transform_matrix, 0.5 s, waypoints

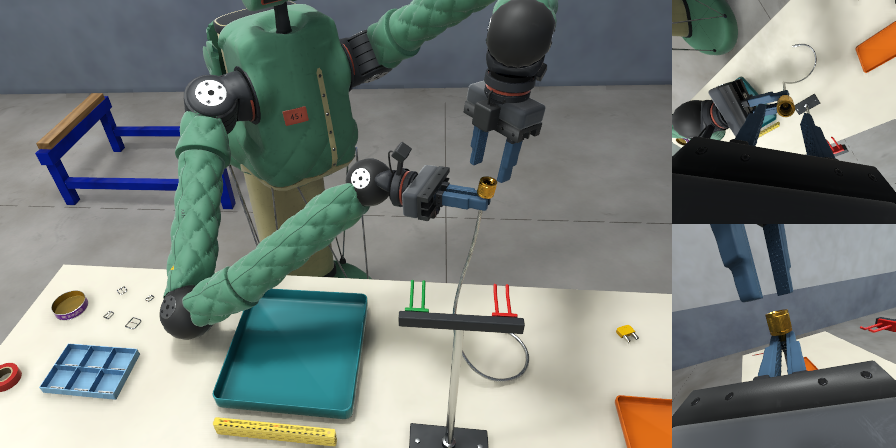R 841 -22 384, 85 53 7, 52 -85 7, 9. L 844 -14 452, -4 -9 -100, 100 3 -4, 50. Camera 1350 -545 930, -70 34 -63, 50 86 -9
right matrix: -0.097 0.523 0.847 0.841 0.025 -0.849 0.528 -0.022 0.995 0.072 0.070 0.384; gripper: 0.009
left matrix: -0.032 0.999 -0.036 0.844 0.996 0.029 -0.088 -0.014 -0.087 -0.039 -0.995 0.452; gripper: 0.050

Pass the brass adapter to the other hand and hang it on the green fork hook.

right matrix: -0.099 0.523 0.846 0.841 0.025 -0.849 0.528 -0.022 0.995 0.073 0.071 0.384; gripper: 0.000
left matrix: -0.040 0.998 -0.046 0.844 0.993 0.034 -0.111 -0.017 -0.109 -0.050 -0.993 0.418
